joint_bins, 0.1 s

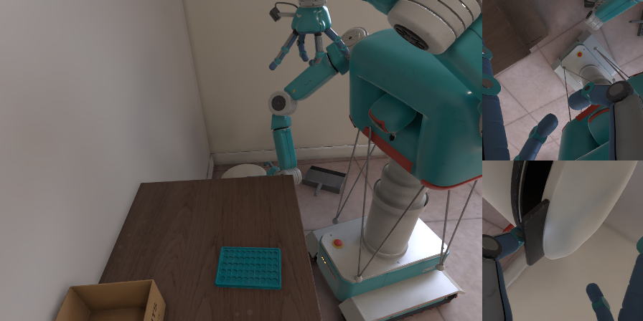R joints 56 29 -115 73 -143 91 7, 365 -394 393, 21 -81 -55, -14 -58 80, 85, tips 0 -50 123, 96 0 108, 0 49 123, -96 0 108. L joints 137 28 -75 79 -51 98 -5, 356 -48 1025, 0 0 -100, 0 -100 0, 20, tips 0 17 111, 92 0 112, 0 -16 111, -96 0 108. Torso joints 238. Camera 674 587 1278, -16 -78 -61, -96 26 -8

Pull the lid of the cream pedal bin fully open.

134 137 128 144 130 134 129 169 128 128 128 128 128 128 128 128 128 128 128 128 122 135 126 135 124 125 125 41 128 128 128 128 128 128 128 128 128 128 128 128 128
